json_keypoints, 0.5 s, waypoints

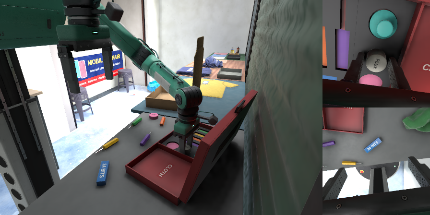R 419 -68 336, 0 0 -100, 0 -100 0, 110. L 603 165 27, 0 1 -100, -28 -96 -1, 43. Base. Camera 723 -402 448, -33 85 -40, 93 36 -1
{"right": {"points": [419.5, -67.9, 456.0, 419.5, -3.0, 335.9, 419.4, -133.0, 336.0]}, "left": {"points": [603.1, 163.3, 147.0, 594.4, 134.5, 26.7, 612.3, 194.8, 27.4]}, "base": [0.0, 0.0, 0.000]}

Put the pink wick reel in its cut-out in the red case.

{"right": {"points": [418.9, -67.2, 456.4, 419.0, -2.3, 336.4, 418.9, -132.3, 336.4]}, "left": {"points": [586.7, 178.3, 217.0, 572.4, 130.4, 96.4, 601.3, 229.1, 97.7]}}
